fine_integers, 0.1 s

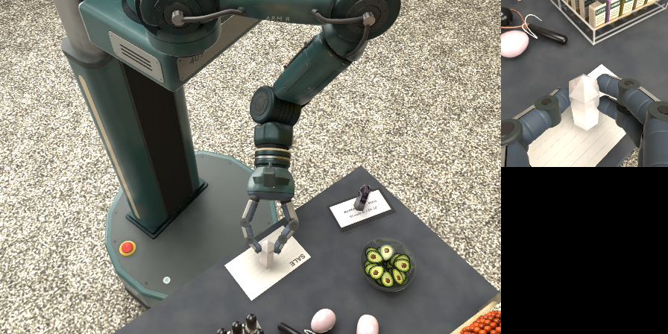R 385 -153 54, 49 -73 -47, -83 -56 0, 16, tips 0 -15 122, 10 15 123, -10 15 123. Camera 568 -427 731, -36 46 -81, 79 62 0
38461,-15267,5362,20675,-10999,12454,1608,0,-1550,12163,967,1476,12278,-967,1520,12327

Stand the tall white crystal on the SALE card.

38469,-15241,5384,20692,-11005,12448,144,0,-599,11797,967,728,12064,-967,767,12066
